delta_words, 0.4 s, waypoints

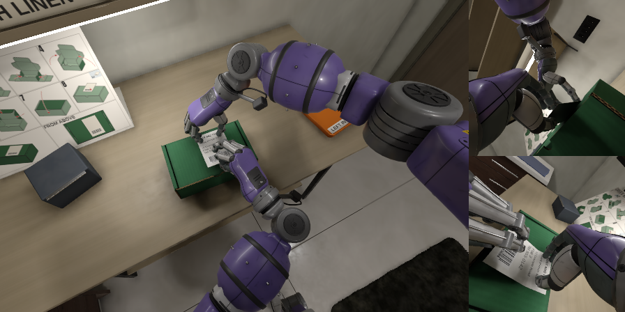R -74 515 339, -1 100 0, -95 -1 -30, 36, tips 15 21 124, 21 72 126, 4 72 125, -13 73 121. L -39 495 269, -71 46 53, 15 84 -51, 23, tips 15 -25 124, 24 -64 125, 6 -64 126, -10 -40 66. Base. Camera 1500, -1 88 47, 100 1 0

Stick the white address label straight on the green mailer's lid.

R right 1 down 6 tipaway 0 close 2t498502500i500501500m500500500r500500500 L left 1 tipaway 0 close 2t500497501i500500500m500500500r500500500 B500500500
